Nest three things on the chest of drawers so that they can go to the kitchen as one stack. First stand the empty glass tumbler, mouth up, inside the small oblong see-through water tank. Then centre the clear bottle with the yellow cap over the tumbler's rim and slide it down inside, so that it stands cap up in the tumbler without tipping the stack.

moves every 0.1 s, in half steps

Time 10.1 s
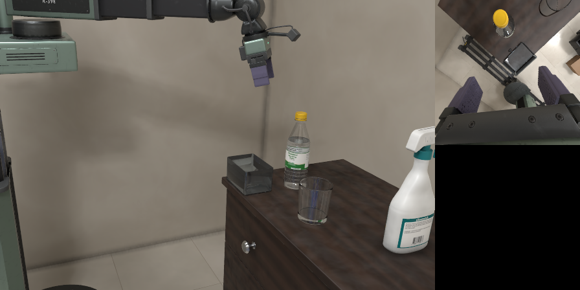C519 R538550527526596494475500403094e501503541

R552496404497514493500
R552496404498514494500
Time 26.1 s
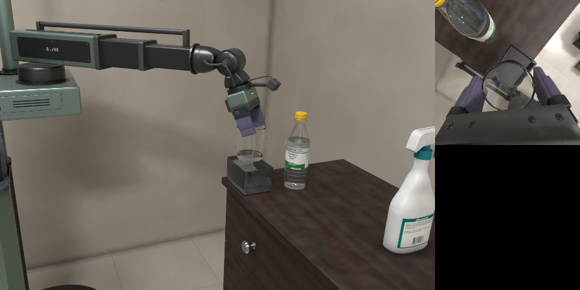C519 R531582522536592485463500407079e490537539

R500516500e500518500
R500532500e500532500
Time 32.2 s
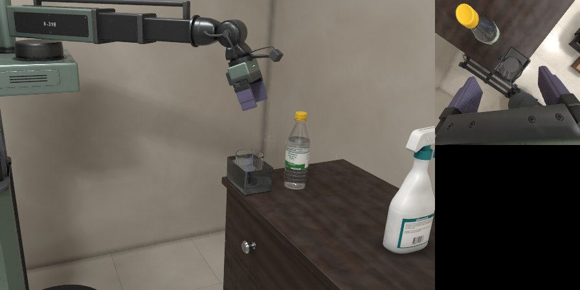C519 R531564522536592485463500407094e490519538

R539500500502498499500
R567500503503496501500
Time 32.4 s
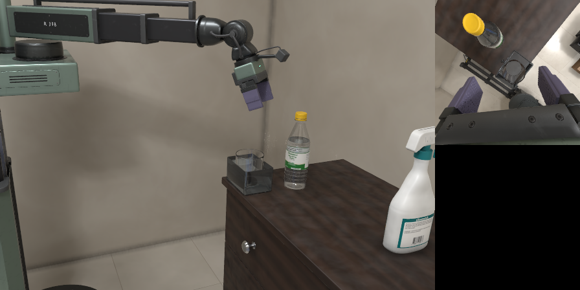C519 R537564522536592486464500407094e494519538

R589502503501494502500
R599502501501494502500
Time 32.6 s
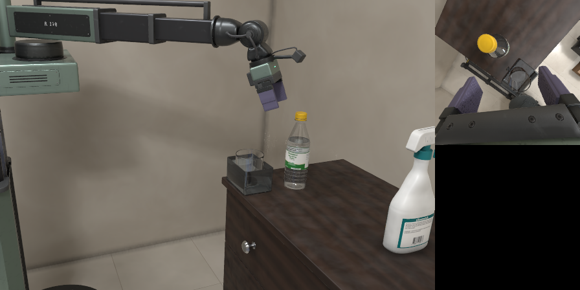C519 R547564522535593487466500406094e504519537

R599502501501494502500
R582500501
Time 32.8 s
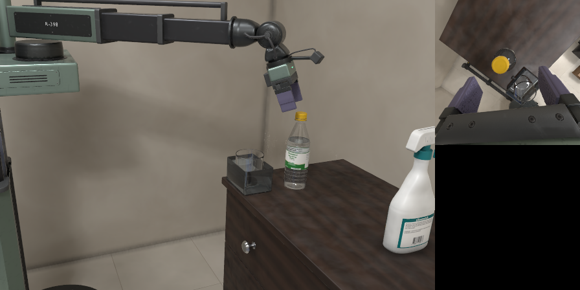C519 R558564523534593488468500405094e515519537

R558498502500498500500
R530498501
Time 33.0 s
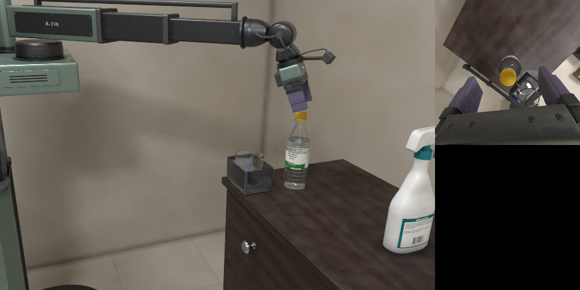C519 R563564523534593489468500405094e522519536

hold
hold
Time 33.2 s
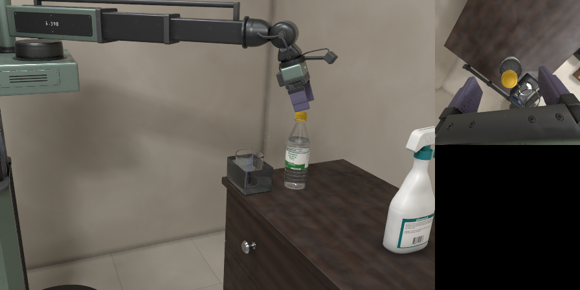C519 R564564523534593489468500405094e523519536

hold
R500508500e500508500
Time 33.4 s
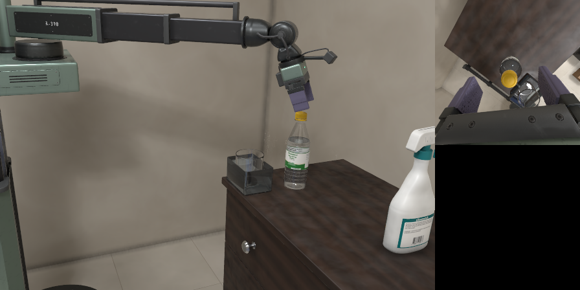C519 R564564523534593489468500405094e523519536

R500524500e500524500
R500540500e502538499
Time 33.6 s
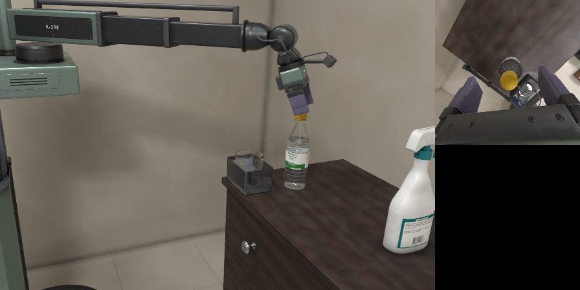C519 R564568523535593489468500405094e523521536

R500546500e502544499
R500542500e500542500
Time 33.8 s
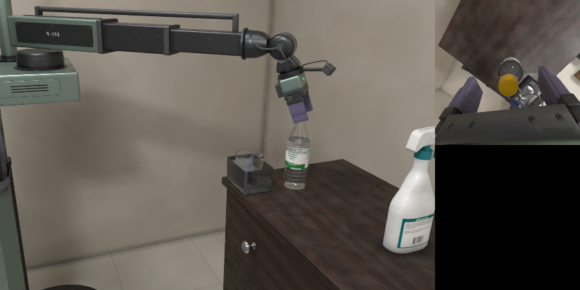C519 R564573523535593489468500405094e523526536

R500528500e500528500
hold
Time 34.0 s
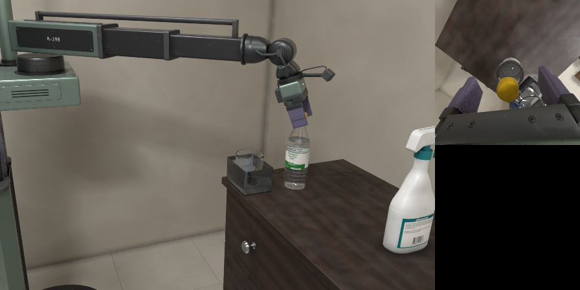C519 R564575523535593489468500405094e523530536

hold
R500498500500500500460
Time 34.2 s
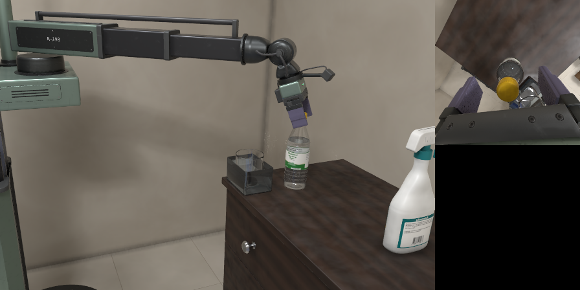C519 R564575523535593489468500405094e523530536

R500500500500500500460
R500500500500500500460
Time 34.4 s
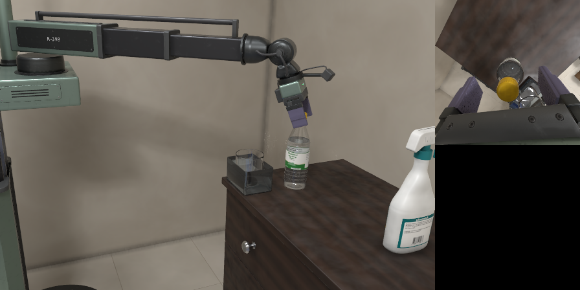C519 R564575523535593489468500405092e523530536

hold
R500500500500500500460
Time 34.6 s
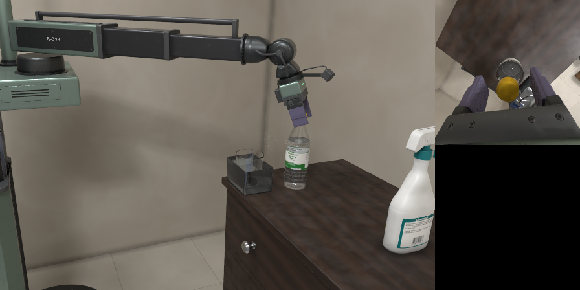C519 R564575523535593489468500405063e523530536

R500500500500500500460
R500500500500500500460
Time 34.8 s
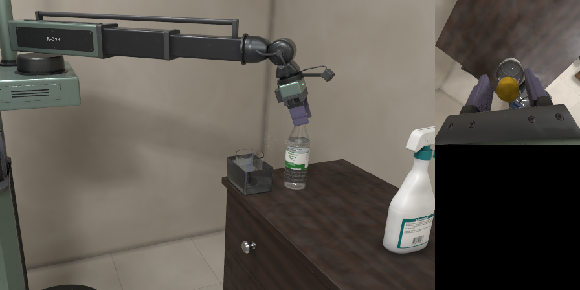C519 R564575523535593489468500405053e523530536

R500500500500500500460
R500500500500500500460
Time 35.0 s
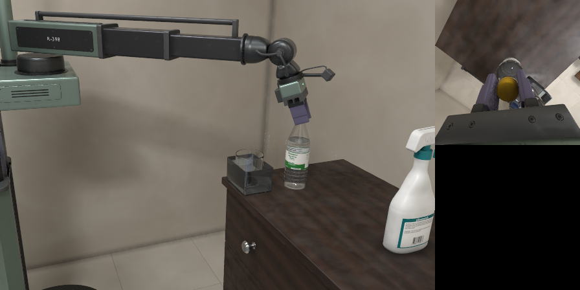C519 R564575523535593489468500405031e523530536

R500500500500500500468
hold
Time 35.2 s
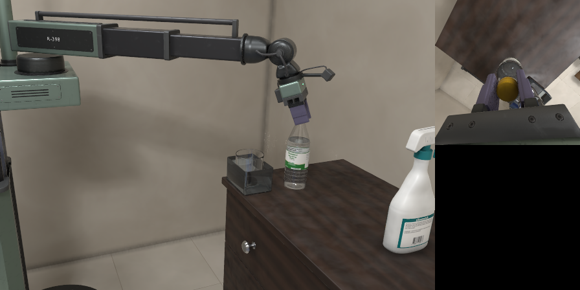C519 R564575523535593489468500405031e523530536

hold
hold
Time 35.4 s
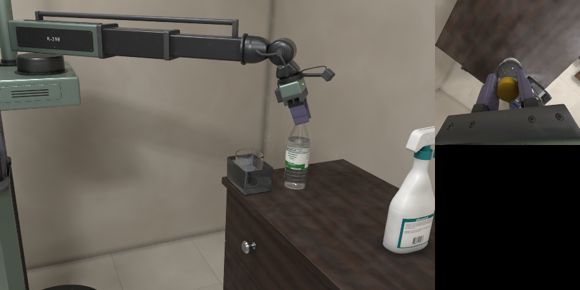C519 R564575523535593489468500405031e523530536

R500490500e500490500
R500474500e500474500
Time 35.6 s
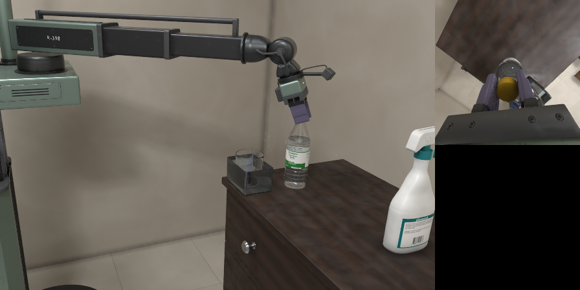C519 R564574523535593489468500405031e523529536

R500458500e500462500
R498446501e496456501
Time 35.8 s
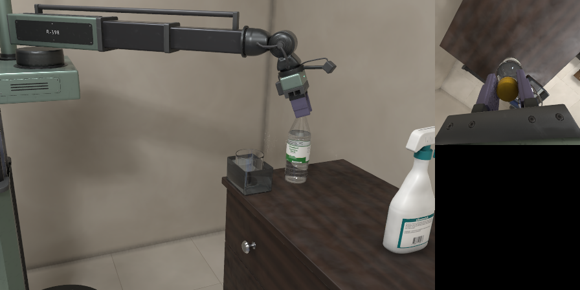C519 R564569523535593488468500405031e523525536

R498440501e493456503
R498442501e496458501
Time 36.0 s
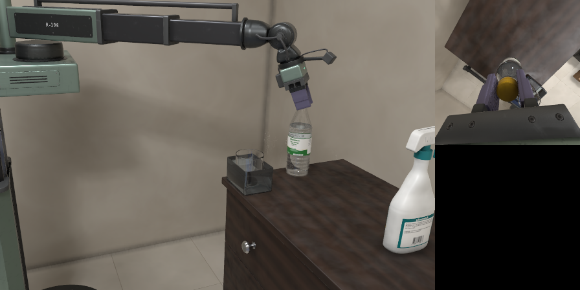C519 R564563523536592488468500405031e522520537

R498442501e498458501
R500444500e500458500
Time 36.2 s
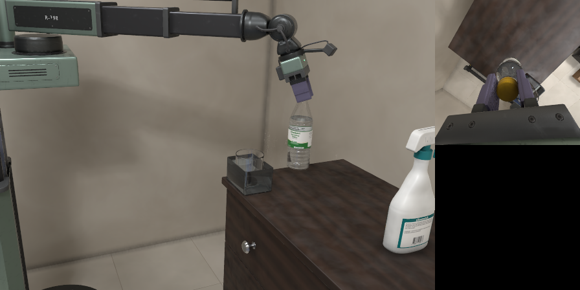C519 R564558523536592488468500405031e522514537

R500444500e500458500
R498446501e500458500
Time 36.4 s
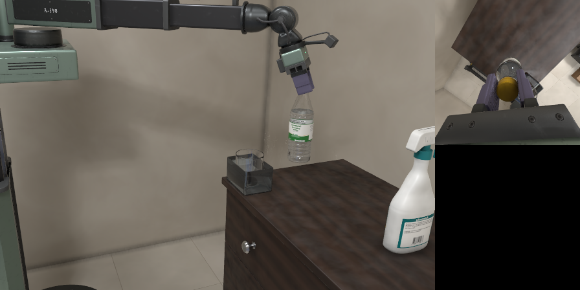C519 R564553523536592488468500405031e522509537

R498452501e502458499
R500468500e506468498
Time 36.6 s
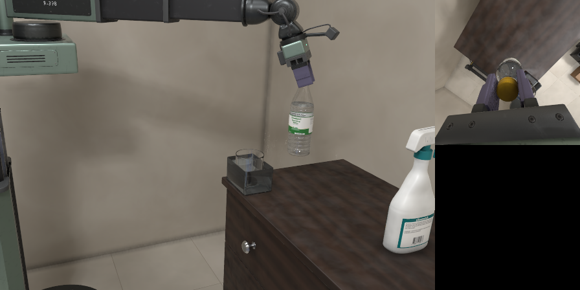C519 R564549523535593488468500405031e523505536

R500486500e504488499
Re500502500
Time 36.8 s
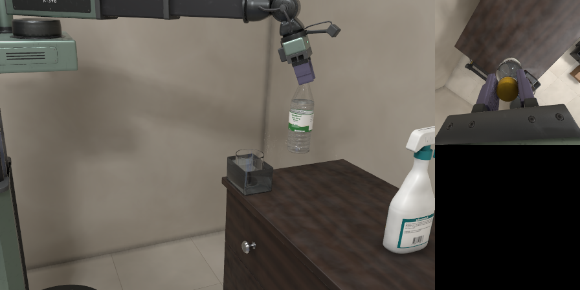C519 R564548523535593489468500405031e523502536

hold
hold
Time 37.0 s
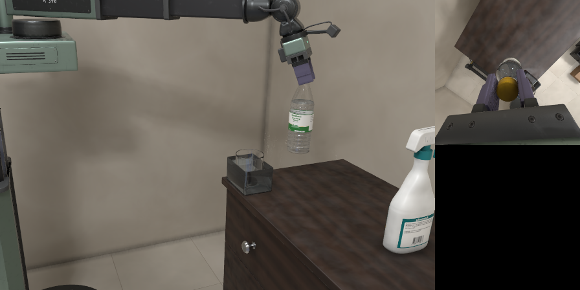C519 R564548523535593489468500405031e523503536

hold
R478500500
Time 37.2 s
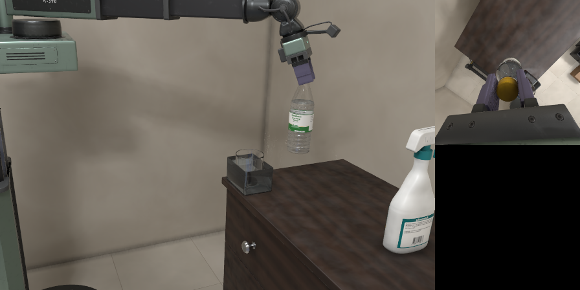C519 R563548523535593489468500405031e523503536

R455500500500502500500
R425498500500504500500
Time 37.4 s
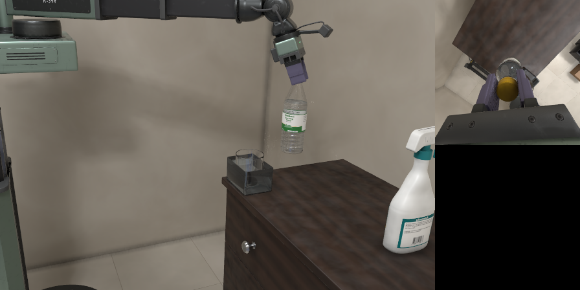C519 R557548523535593488467500406031e518503536

R406498499500504500500
R397500498501506502500
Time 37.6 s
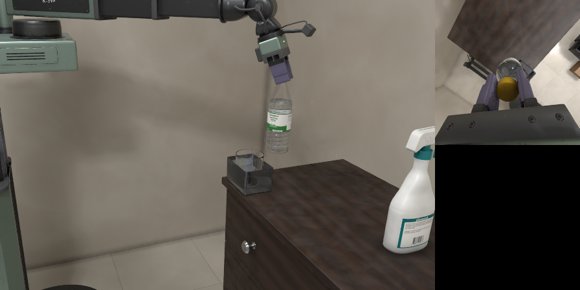C519 R546548522535593488466500406031e508503537

R399500497501506502500
R420500498
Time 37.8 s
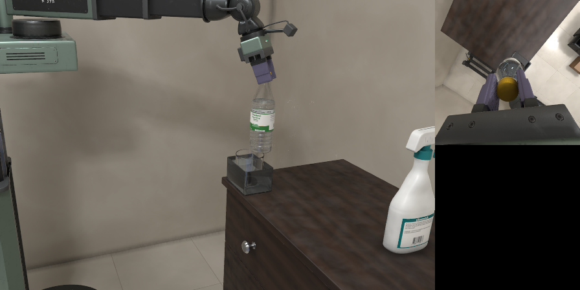C519 R535548522534593487464500407031e498503537

R448500498500502500500
R476500498
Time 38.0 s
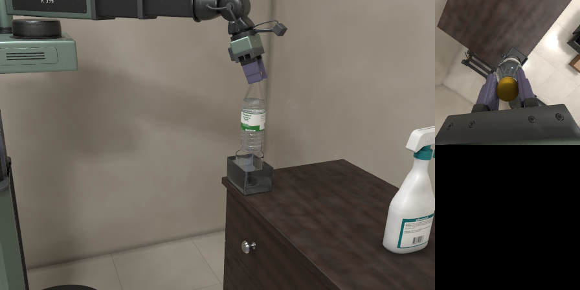C519 R531548522534593487463500407031e491503538

R494500500
hold
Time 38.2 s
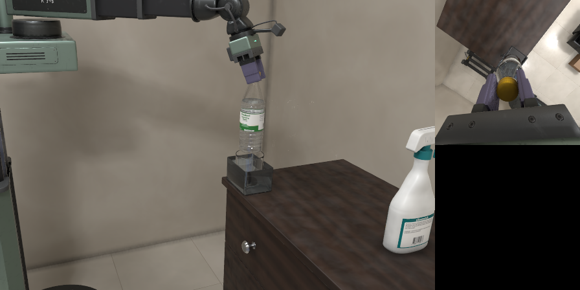C519 R530548522534593487463500407031e491503538

hold
hold
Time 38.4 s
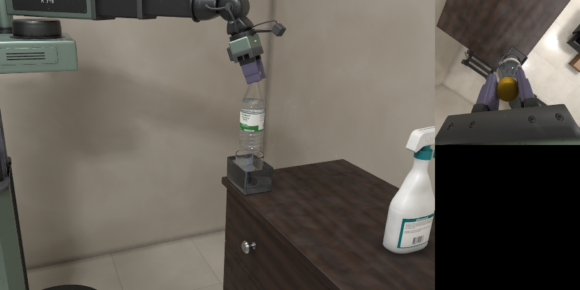C519 R531548522534593487463500407031e491503538

R498508501e499512503
R498524501e499526503
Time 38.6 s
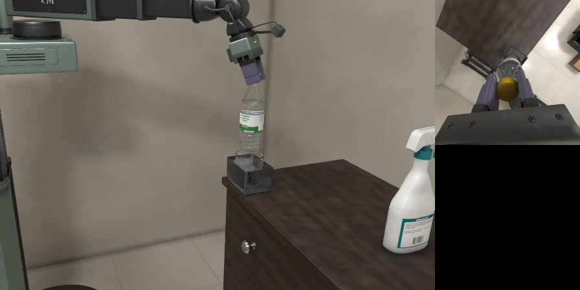C519 R530550522534593487463500407031e491503538

R500540500e503538501
R500550500e504544500
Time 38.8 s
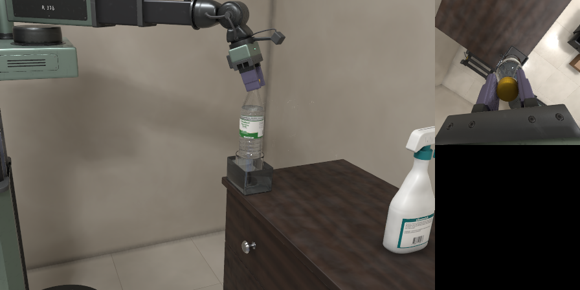C519 R531554522534593487463500407031e491508538

R500554500e504544500
R498554501e504542500
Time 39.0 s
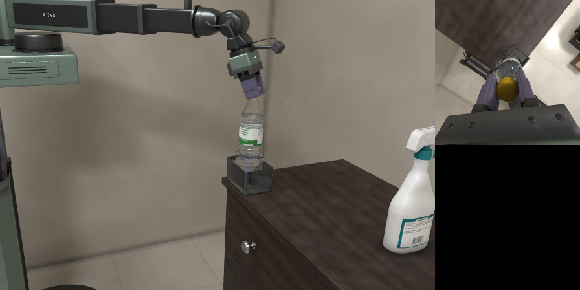C519 R531560522533594487463500407031e491513538

R498552501e501542502
R498550501e501542502
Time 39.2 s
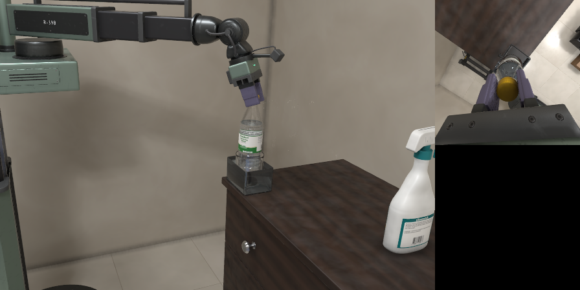C519 R530565522533594487463500407031e491518538

R500542500e497542503
R500528500e497532503
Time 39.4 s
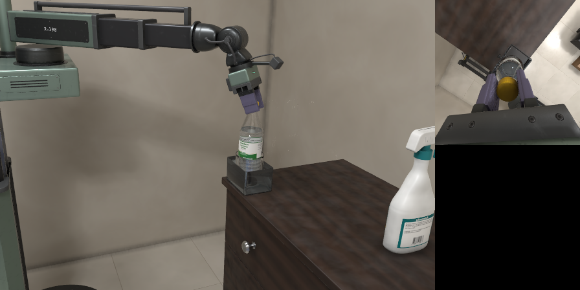C519 R531569522534593487463500407031e491523538

Re499512503
hold
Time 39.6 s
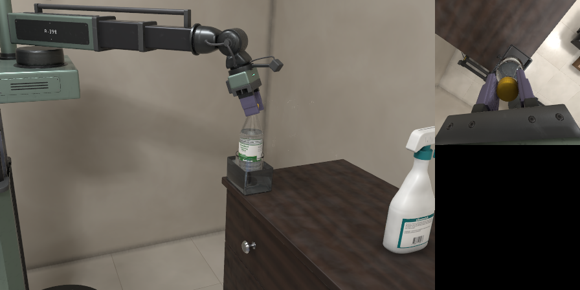C519 R531570522534593487463500407031e491524538

hold
hold
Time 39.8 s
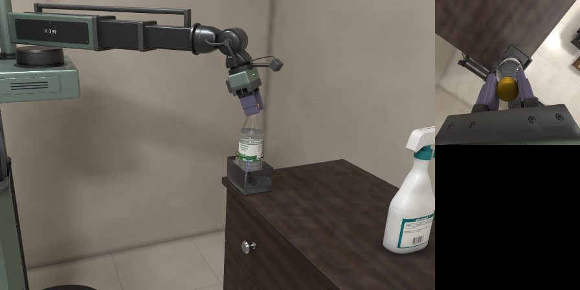C519 R531569522534593487463500407031e491524538

hold
R498500501
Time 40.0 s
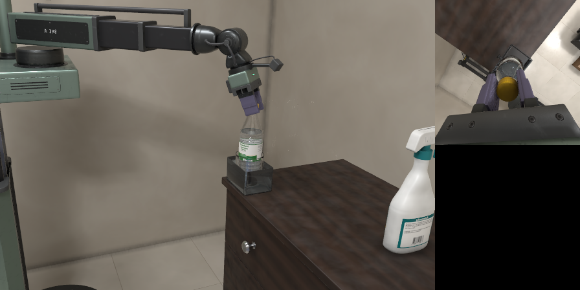C519 R531569522534593487463500407031e491524538

R498502501
R500506500
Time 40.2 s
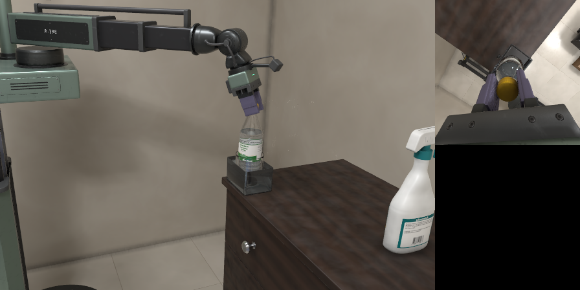C519 R530570522534593487463500407031e491524538

R500506500
R498506501
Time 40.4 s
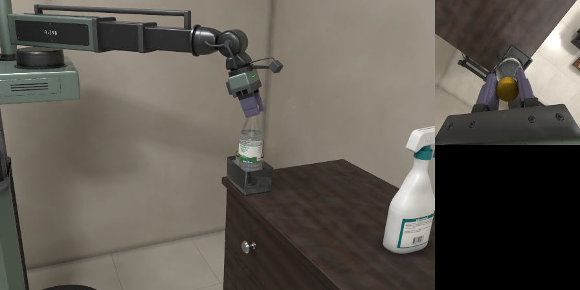C519 R531571522534593487463500407031e491525538

R498504501
R500504500
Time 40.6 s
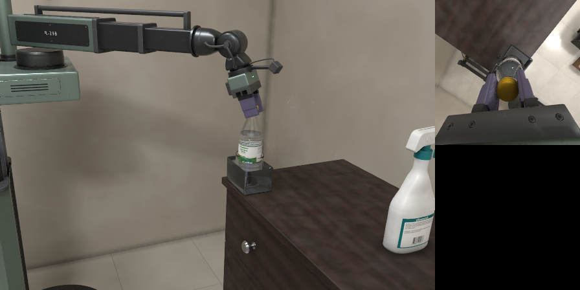C519 R530571522534593487463500407031e491525538

R500502500
hold
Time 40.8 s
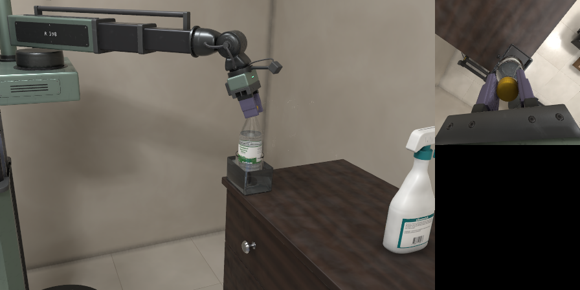C519 R530571522534593487463500407031e491526538

hold
R500498500
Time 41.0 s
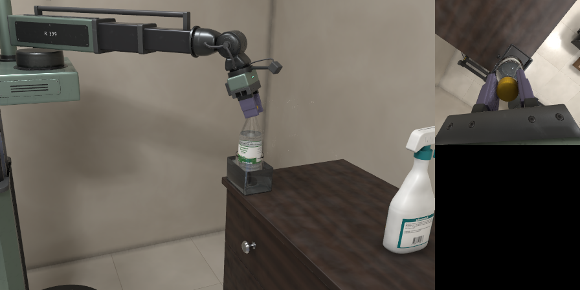C519 R530571522534593487463500407031e491526538

hold
hold
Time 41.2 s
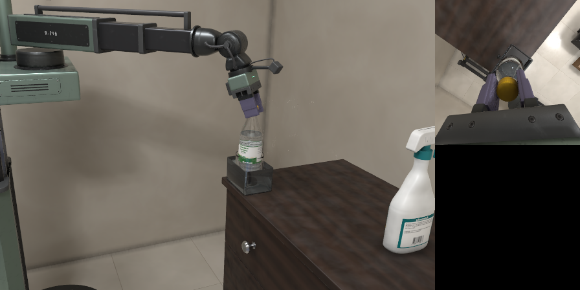C519 R530571522534593487463500407031e491525538

hold
hold
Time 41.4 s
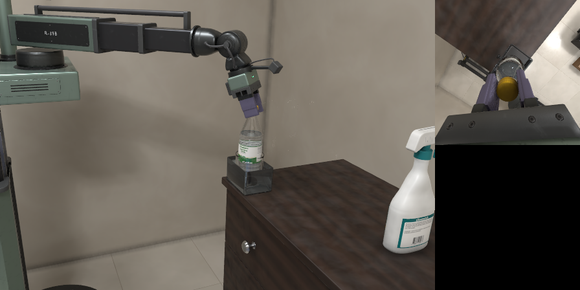C519 R530571522534593487463500407031e491525538

hold
R500502500500500500540
